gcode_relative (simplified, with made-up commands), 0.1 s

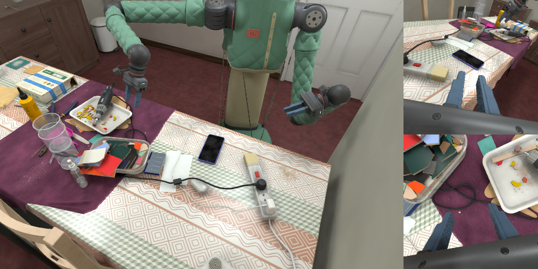R 603 -580 164, 32 -23 -92, -61 -79 -2, 58. L 623 99 185, 25 -92 -31, -97 -26 0, 20. Camera 1434 -179 847, -69 -7 -72, -11 99 0

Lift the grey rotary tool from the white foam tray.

T1 G91 G1 X-9.4 Y-20.5 Z-2.3 A1.5 B1.1 C2.4 S60.6
